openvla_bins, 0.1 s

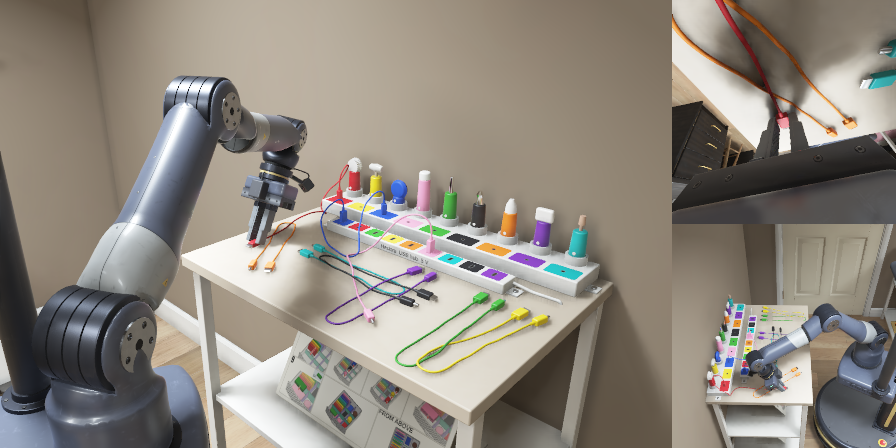R -164 27 1184, -28 96 -2, 79 22 -57, 15. Base. Camera 481, 0 -93 -37

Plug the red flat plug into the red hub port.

128 126 127 128 128 128 0 128 128 128
